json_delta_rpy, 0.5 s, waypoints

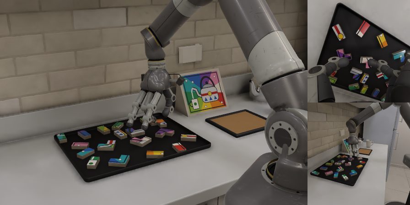R 580 -227 97, -8 4 -100, 0 100 4, 51, tips 0 -38 160, 30 124 157, 0 36 163, -30 124 157. Base. Camera -93 733 562, 55 -76 -33, -81 -58 -1

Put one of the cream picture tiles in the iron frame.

{"arm": {"position": {"x": 45.2, "y": 41.6, "z": -59.8}, "rotation": {"roll": 0.0, "pitch": -0.3, "yaw": 0.1}, "thumb": {"thumb_x": 0.0, "thumb_y": -0.6, "thumb_z": 0.3}, "index": {"index_x": 0.0, "index_y": 0.1, "index_z": -0.1}, "middle": {"middle_x": 0.0, "middle_y": 0.5, "middle_z": 0.1}, "ring": {"ring_x": 0.0, "ring_y": 0.1, "ring_z": -0.1}}}
